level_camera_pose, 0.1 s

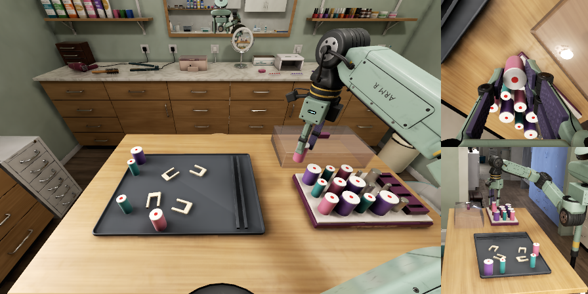R 242 309 395, 0 100 0, 70 0 72, 30. Base. Camera 473, 0 63 78, 100 0 0
R560577349500600500570500572030 B500500500

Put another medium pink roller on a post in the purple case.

R575577343500600500570500571021
